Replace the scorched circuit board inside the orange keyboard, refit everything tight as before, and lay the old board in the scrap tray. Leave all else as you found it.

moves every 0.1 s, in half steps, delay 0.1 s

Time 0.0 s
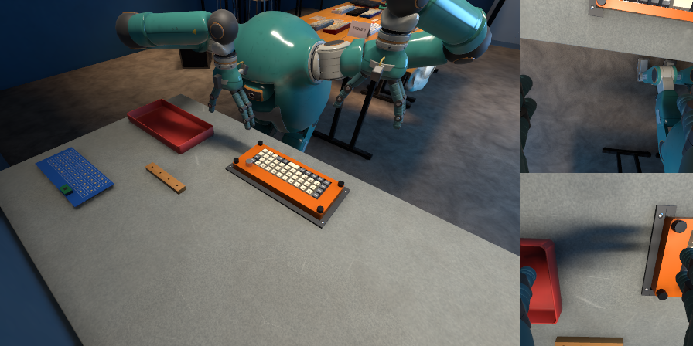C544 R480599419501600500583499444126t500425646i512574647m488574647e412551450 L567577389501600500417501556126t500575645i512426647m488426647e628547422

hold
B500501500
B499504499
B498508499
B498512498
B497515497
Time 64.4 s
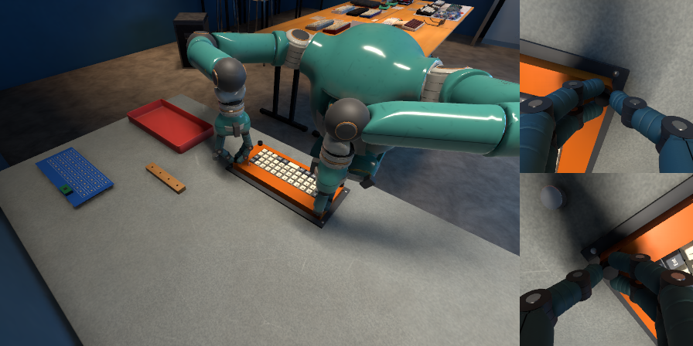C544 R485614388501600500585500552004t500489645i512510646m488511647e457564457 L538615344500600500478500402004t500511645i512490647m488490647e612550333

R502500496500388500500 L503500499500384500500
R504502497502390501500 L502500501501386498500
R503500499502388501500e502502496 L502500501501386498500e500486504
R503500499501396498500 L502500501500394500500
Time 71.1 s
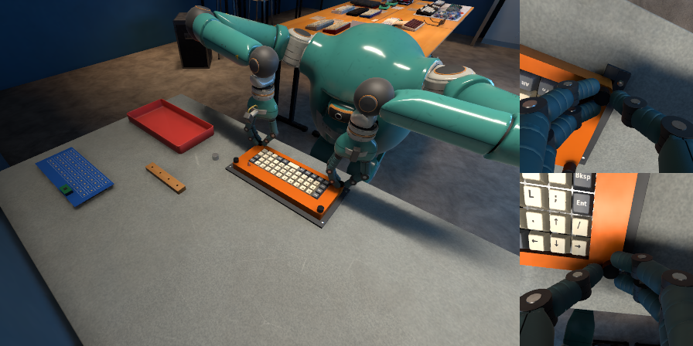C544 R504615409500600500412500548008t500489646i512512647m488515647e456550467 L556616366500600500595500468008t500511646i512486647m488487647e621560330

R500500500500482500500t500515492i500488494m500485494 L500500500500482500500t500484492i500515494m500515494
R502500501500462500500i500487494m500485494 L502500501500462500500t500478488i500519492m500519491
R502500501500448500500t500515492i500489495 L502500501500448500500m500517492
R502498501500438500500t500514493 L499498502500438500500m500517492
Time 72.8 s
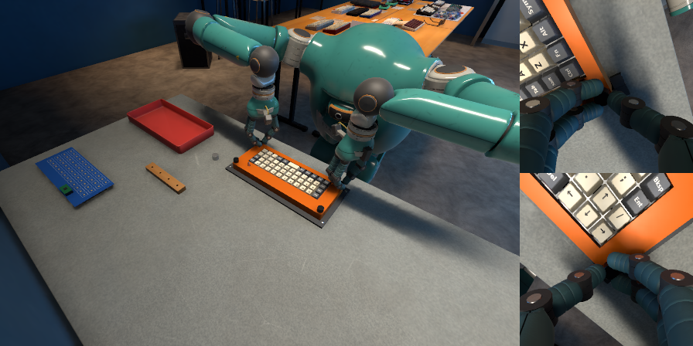C544 R504615410500600500403500477003t500491644i512509646m488512646e456553467 L557616366500600500592500540003t500509645i512489646m488490646e621558330

R499498502502406501500t500515492i500489495m500485493 L499498502500406500500t500484492i500513494m500513494
R498500504502390501500t500514493i500490496m500486494 L497498501500390500500t500485493i500512495m500512495e496490503
R498500504501390498500t500513494i500491496m500487495 L497498501500390500500t500486493
R496498503501390498500i500492496m500488495e497504505 L497498501500390500500t500487494i500511496m500511496e497486505
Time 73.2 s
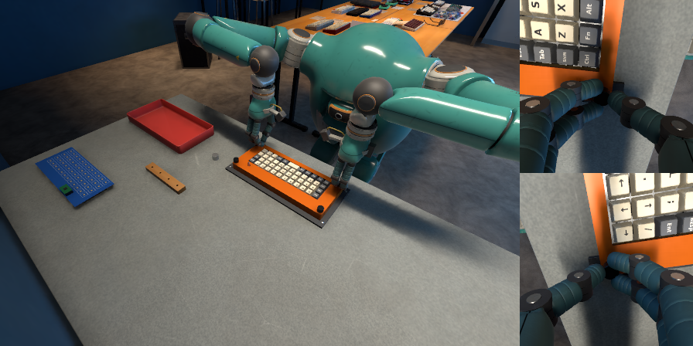C544 R504615411500600500446500416003t500490645i512509646m488512647e455555468 L556616367500600500539500592003t500510645i512489646m488490646e621557330

R497498501500390500500t500512494 L497498501500392500500i500510496m500510496
R497500501500390500500i500492497m500489495 L496498500500390500500
R496500500502390501500 L496498500500390500500t500488494
R496498500502388501500t500511495i500493497e500506500 L496498498500390500500e496488503
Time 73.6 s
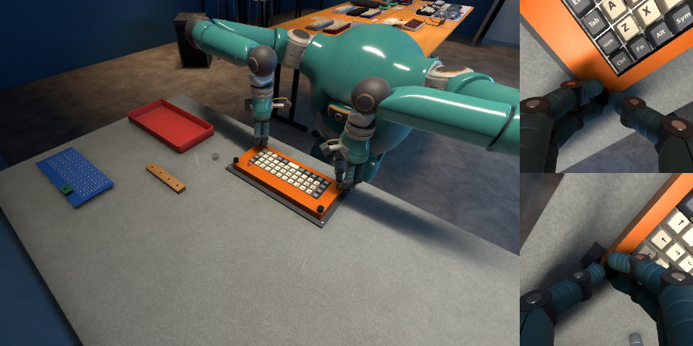C544 R503615411500600500526500404004t500490645i512510646m488512647e454557468 L555616367500600500458500591004t500510645i512489646m488490647e620555331

R496500498500390500500 L496498498500390500500
R496500498500390500500 L496498498498388499500i500509496
R496498498500390500500m500489496 L497498496498390499500e498484504
R497500496502388501500 L497498496500390500500t500488495m500510496
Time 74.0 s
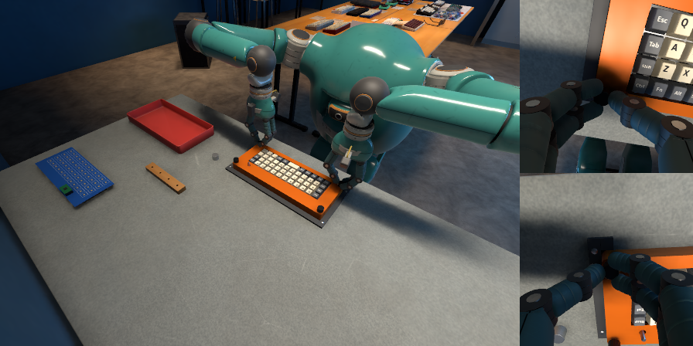C544 R502615411500600500589500455004t500490645i512510646m488512646e454559469 L555616366500600500404500530004t500510645i512489646m488490647e619552331

R497500496502388501500e500504496 L498498495500390500500
R499500497503388499500 L500498496500388500500
R499500497501390498500 L500498496498390499500
R500500496500392500500 L500498496498392499500
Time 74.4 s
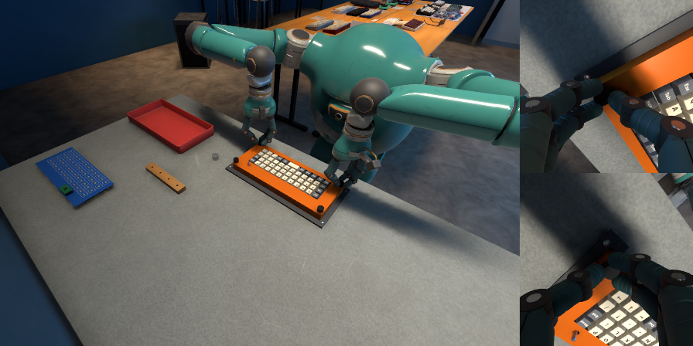C544 R502615410501600500593499537004t500490645i512510646m488512647e454561468 L555616366500600500414500449004t500510645i512489646m488490647e620551332

R502500496500390500500t500509496i500494498m500490496e501506494 L502498496500390500500e507486504
R502500496502388501500t500507497i500496499m500491497 L502498496500388500500
R502500496500390500500i500495498m500491496 L504498497498390499500
R501500498500390500500i500494498m500492497 L504498497498390499500
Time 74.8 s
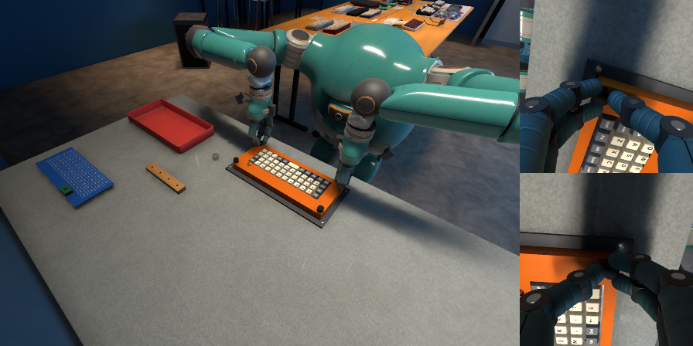C544 R502615409500600500535500594004t500490645i512510646m488512647e454563466 L555615365500600500480500402004t500510645i512488646m488490647e621548332

R503500499500388500500e500506496 L503498499500388500500e507486504
R503500499502388501500t500509496i500493497 L503498499500390500500
R503500499502396501500t500510495i500492497m500490496 L503498499498398499500
R501500498500436500500t500508497i500494498m500492497 L503498499498436499500
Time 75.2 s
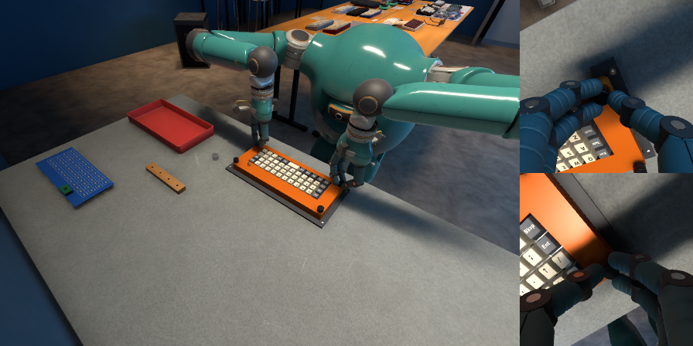C544 R503615409500600500455500589004t500490645i512510646m488512647e454565465 L556615365500600500558500418004t500510645i512488646m488490647e622546333

hold
Rt500509496i500494497m500491496 L499498497500496500500
R498500499t500510495i500492497m500490496
Rt500512495m500489496
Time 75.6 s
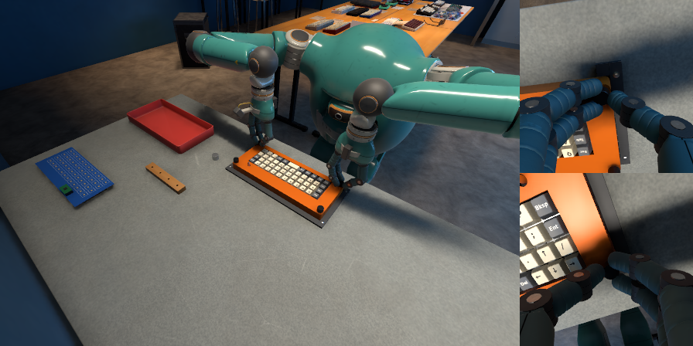C544 R503614409500600500447500585004t500490645i512510646m488512647e454566465 L556615365500600500566500425004t500510645i512488646m488490647e622546333

Rt500509496i500494497m500492497 L500498500500502500500t500492496i500508497m500508496
R498498499500506500500t500503499i500498499m500497499 L500498500500506500500t500497499i500503499m500503499
R498498499500518500500t500499500i500501500m500501500 L498496499500518500500t500501500i500499500m500499500
R496496500500556500500t500498500i500502500m500502500e500488504 L498496499500556500500t500502500i500498500m500498500e500498500
R496496500500596500500t500496500i500504500m500503500 L496496498500596500500t500503500i500497500m500497500
